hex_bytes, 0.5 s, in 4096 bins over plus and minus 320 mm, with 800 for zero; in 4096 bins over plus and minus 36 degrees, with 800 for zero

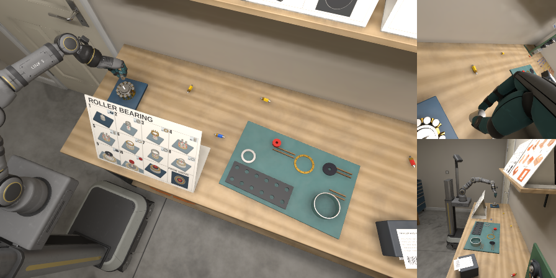R -380 822 595, 0 100 0, 100 0 0, 3, tips 12 28 104, 13 49 105, 6 37 54. Base. Camera 1871, -5 93 36, 100 5 0

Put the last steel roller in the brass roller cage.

80F7F6967800800800FFF800800800800800800800800800800800800
